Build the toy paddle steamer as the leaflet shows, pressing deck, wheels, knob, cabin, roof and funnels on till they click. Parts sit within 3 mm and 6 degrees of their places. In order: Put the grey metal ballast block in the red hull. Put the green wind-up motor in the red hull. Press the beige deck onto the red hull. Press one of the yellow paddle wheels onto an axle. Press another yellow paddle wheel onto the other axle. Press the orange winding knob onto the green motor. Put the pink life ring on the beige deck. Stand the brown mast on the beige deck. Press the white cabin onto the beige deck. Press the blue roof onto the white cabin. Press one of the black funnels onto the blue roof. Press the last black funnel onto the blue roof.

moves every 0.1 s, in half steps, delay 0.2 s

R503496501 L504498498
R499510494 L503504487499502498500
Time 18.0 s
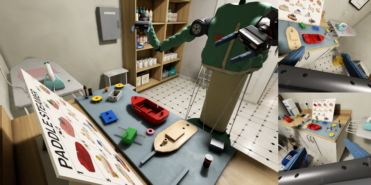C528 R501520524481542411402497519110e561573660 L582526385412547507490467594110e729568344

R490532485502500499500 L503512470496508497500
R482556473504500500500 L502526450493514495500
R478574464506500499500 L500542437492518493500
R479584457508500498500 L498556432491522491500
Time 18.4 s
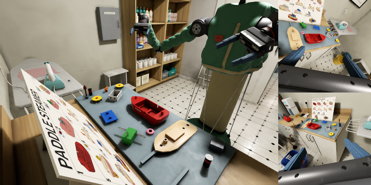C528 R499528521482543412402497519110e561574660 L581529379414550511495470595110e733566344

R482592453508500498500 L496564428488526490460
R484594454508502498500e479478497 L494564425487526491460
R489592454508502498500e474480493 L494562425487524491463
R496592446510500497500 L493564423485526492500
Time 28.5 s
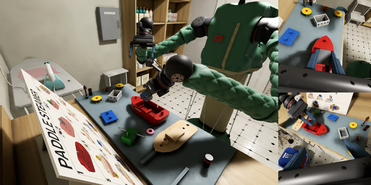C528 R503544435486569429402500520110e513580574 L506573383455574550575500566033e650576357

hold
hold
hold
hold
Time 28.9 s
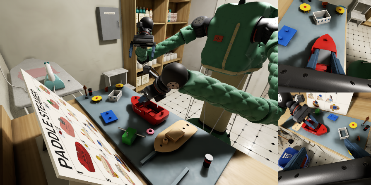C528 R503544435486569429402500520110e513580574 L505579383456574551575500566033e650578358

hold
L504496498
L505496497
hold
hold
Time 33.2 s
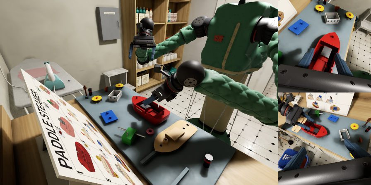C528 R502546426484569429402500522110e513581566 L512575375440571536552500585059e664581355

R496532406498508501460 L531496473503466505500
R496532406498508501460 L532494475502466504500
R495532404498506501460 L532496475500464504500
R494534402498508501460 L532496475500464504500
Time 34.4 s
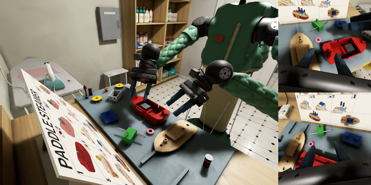C528 R498570361472567431407500537052e526585514 L533575356426564480473499596059e688592356

R492530433498506501500 L533506477497466504500
R490524452498504501500 L529510477497466504500
R489518470498504501500 L521516474497466504500
R493510486 L504518476496468502500e480508510
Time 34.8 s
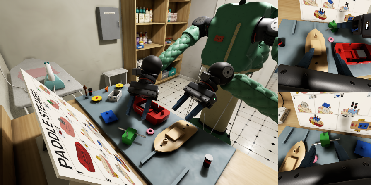C528 R496578345469566431409500541052e531583501 L540577350432561460449500586059e691596359

L492520479498474501500e487456469
R499496503 L494510487498486501500e496444460
Le497474481
L502498504500500500500
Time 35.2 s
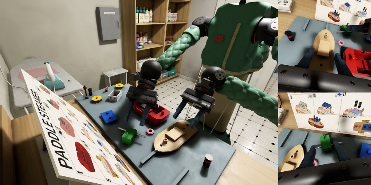C528 R495579343468566431409500542052e532583500 L540581345440560447434500575059e690591355

hold
hold
hold
L499496503
L498496505
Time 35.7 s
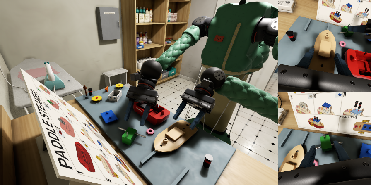C528 R495579343468566431409500542052e532583500 L540581345440560447434500575059e690590354

R500494504 L498496505e490496498
hold
hold
hold
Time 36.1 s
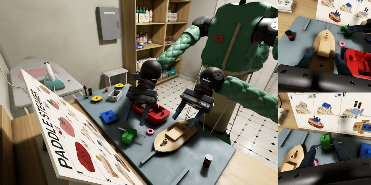C528 R495579343468566431409500542052e532583500 L540581346440560447434500575059e690590354

R496508491
R488520479
R486528471
R484528472500498500500
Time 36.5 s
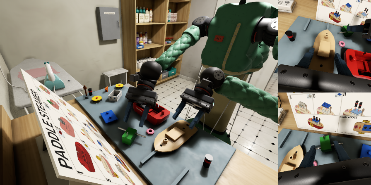C528 R494581341468566431409500542052e533582498 L540581346440560447434500575059e690590354

R489520478
R493512486
R496504495
hold
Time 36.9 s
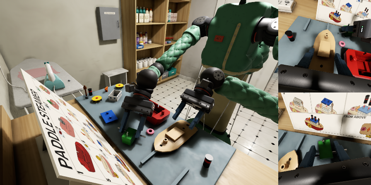C528 R491587335469566431409500541052e534581493 L540581346440560447434500575059e690590354

hold
R501496502500500500476
hold
hold
hold
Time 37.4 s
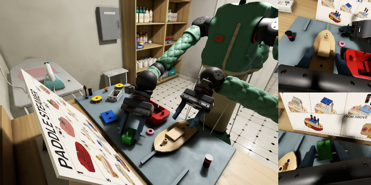C528 R491587335469566431409500541052e535581493 L540581346440560447434500575059e690590354

hold
hold
R502496504498500501493
R502496504498500501504
hold
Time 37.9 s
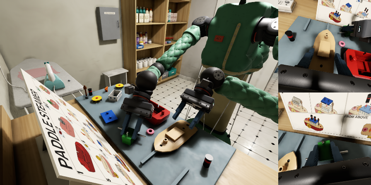C528 R491587335469566431409500541033e535581493 L540581346440560447434500575059e690590354

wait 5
R501496502
hold
hold
R504474505500492500500
R508456507500482500500
R515450517499472498500
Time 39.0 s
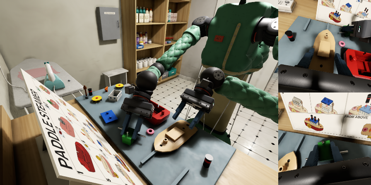C528 R491586335470565430408500539033e534580494 L540581346440560447434500575059e690590354

R527460527499464498500
R533468535500462500500e486498520
R533476540500464500500
R536482542499462498500
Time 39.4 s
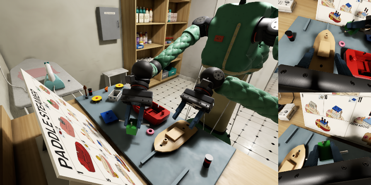C528 R495578338485565426402500519033e530578497 L540581346440560447434500575059e690590354

R537484544500462500500
R537488544500462500500
R535490545499462498500
R538492546499462498500
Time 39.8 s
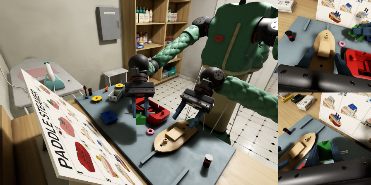C528 R504575348509565425401500488033e525579507 L540581346440560447434500575059e690590354

R539492548502462499500
R539492548502462499500e501504506
R536494547500464500500
R537496549500462500500
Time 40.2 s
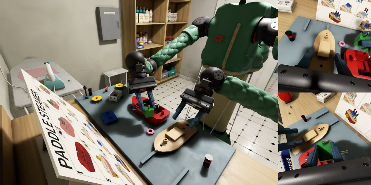C528 R512573358530566431408500461033e523580512 L540581346440560447434500575059e690590354

R535500548500464500500
R527510538500470500500
R517520525500478500500
R508514512
